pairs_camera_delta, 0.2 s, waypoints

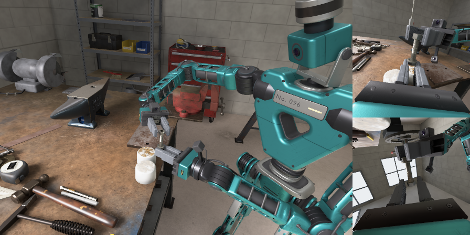R -47 42 660, 32 48 -82, 94 -6 34, 31. L -49 109 687, -85 -32 42, 52 -34 78, 17. Camera 518, 6 -88 -46

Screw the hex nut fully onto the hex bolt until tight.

R: position x=+0 y=+0 z=+0 rotation rx=+5.5 ry=-2.7 rz=+2.6 | L: position x=+0 y=+0 z=+0 rotation rx=+0.0 ry=+0.0 rz=+0.1 grip=-17
